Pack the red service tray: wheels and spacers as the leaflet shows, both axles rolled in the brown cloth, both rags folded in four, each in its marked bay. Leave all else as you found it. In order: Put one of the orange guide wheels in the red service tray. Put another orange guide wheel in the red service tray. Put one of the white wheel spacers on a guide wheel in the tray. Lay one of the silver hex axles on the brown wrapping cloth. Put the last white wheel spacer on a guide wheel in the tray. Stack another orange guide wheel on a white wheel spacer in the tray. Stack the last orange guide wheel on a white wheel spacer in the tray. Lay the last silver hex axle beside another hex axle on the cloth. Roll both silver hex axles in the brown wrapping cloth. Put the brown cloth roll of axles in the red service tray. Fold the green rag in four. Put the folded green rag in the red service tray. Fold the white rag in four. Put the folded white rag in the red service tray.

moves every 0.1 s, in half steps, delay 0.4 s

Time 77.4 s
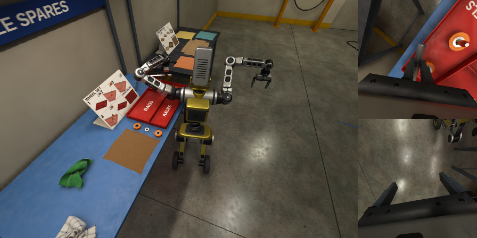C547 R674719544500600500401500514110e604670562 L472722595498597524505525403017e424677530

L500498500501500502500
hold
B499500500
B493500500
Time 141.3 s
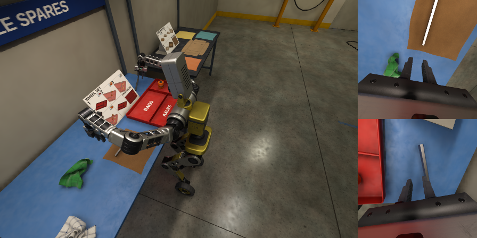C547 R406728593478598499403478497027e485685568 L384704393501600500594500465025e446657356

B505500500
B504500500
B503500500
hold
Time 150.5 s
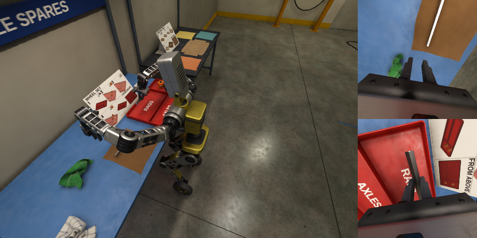C547 R422721508477597509410475536017e476671562 L379704395501600500594499465025e441657358

R503496498 B485500533
L504498495 B480499545
R500496497 B475498556
B471498564
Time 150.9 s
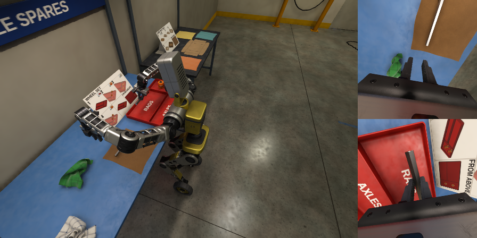C547 R422721507477597508410476535017e476671562 L381704393501600500594499467025e442657357

B469498570
L502500499 B468498573
B467498574
B468498572
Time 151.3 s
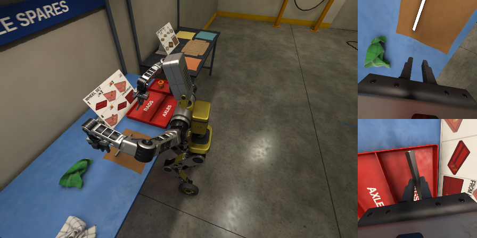C547 R424721490476597505405476521017e470671554 L400704371501600500598499481025e463657346

B470498567
R500498500 B474498559
B478499550
L498500501 B483500539
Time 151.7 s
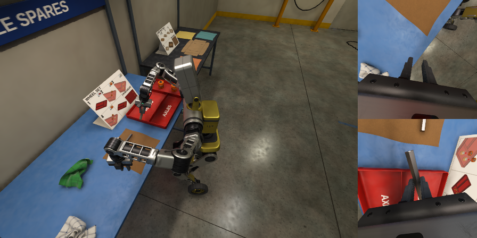C547 R432721465476597499403476500017e462671538 L435704344500600501600500503025e501657334

L498500501 B489500526
R500498503 L497500502 B495500513
L495500504 B499500507
B500500511
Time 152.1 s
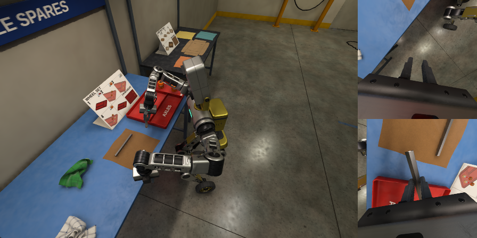C547 R442721448476597495405475483017e459671524 L466704329500600501598500520025e535657331

R500498500 B500500522
L503500498 B500500535
B500500546
R502498499 B500500554
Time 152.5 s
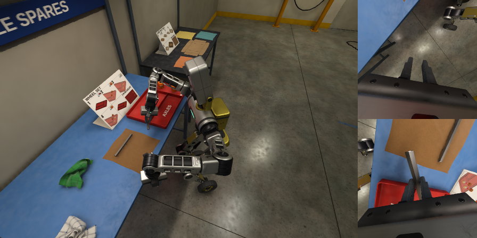C547 R444721444476597494405475479017e458671520 L473704327500600501597500524025e544657331

L502500499 B499500561
R502496499 B499500568
L503500500 B500500573
L503500500 B500500576
